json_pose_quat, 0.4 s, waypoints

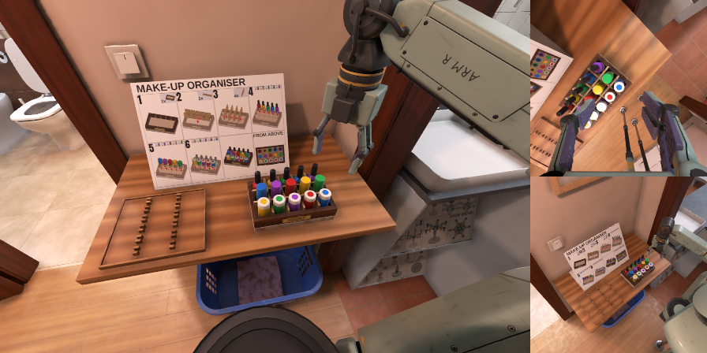R 590 -144 200, 1 0 -100, -62 -79 0, 75. Base. Camera 238 1 476, 72 1 -70, 1 -100 0
{"arm": {"position": [0.590, -0.144, 0.200], "rotation": [0.000, -0.945, 0.327, -0.003], "gripper": 0.075}, "base": [0.000, 0.000, 0.000]}

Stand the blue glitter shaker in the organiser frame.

{"done": true}
